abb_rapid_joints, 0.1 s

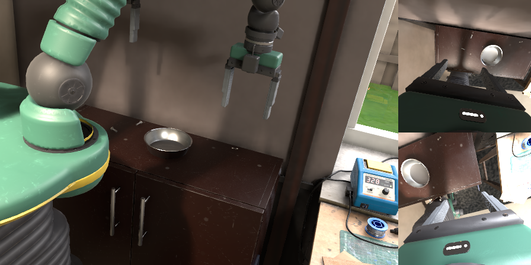R joints 26 23 -8 97 5 61 -37, 431 -432 263, 0 2 -100, 1 -100 -2, 95. L joints -20 33 2 68 -1 78 21, 538 12 328, 1 0 -100, -1 -100 0, 95. Torso joints 675. Base. Camera -468 -678 651, 83 33 -45, 42 -90 11
T_ROB_R: MoveAbsJ [26.4,23.1,-8.3,96.7,4.6,61.1,-37.0], vmax, fine, tool0;
T_ROB_R: g_MoveTo 94.8;
T_ROB_L: MoveAbsJ [-20.3,32.9,1.6,68.4,-1.0,78.2,21.2], vmax, fine, tool0;
T_ROB_L: g_MoveTo 94.8;
Set_torso [674.8];
Set_base [0.0,0.0,0.0];

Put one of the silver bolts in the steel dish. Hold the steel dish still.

T_ROB_R: MoveAbsJ [25.0,27.5,-6.1,94.4,6.7,60.9,-36.6], vmax, fine, tool0;
T_ROB_R: g_MoveTo 62.7;
T_ROB_L: MoveAbsJ [-20.3,35.4,1.6,70.8,-1.6,71.3,20.5], vmax, fine, tool0;
T_ROB_L: g_MoveTo 59.7;
Set_base [-0.1,0.2,0.0];
